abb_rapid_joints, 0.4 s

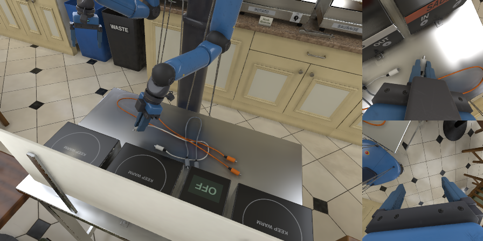R joints 18 -14 135 0 -108 106, 354 -306 184, 20 -7 -98, 81 -55 20, 94. L joints -8 0 96 9 -73 -21, 519 124 67, 37 -20 -91, -47 -88 0, 15. Torso joints 809. Base. Camera 916 510 680, -60 -33 -73, -54 84 7
T_ROB_R: MoveAbsJ [18.4,-13.9,134.6,0.1,-108.3,105.8], vmax, fine, tool0;
T_ROB_R: g_MoveTo 94.0;
T_ROB_L: MoveAbsJ [-7.6,0.3,96.1,9.0,-72.9,-21.5], vmax, fine, tool0;
T_ROB_L: g_MoveTo 14.5;
Set_torso [808.8];
Set_base [0.0,0.0,0.0];

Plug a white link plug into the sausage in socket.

T_ROB_R: MoveAbsJ [18.5,-13.9,134.5,0.2,-108.3,105.7], vmax, fine, tool0;
T_ROB_L: MoveAbsJ [-16.4,3.2,92.1,-2.0,-70.2,5.1], vmax, fine, tool0;
T_ROB_L: g_MoveTo 0.0;
Set_base [0.0,-0.1,0.0];
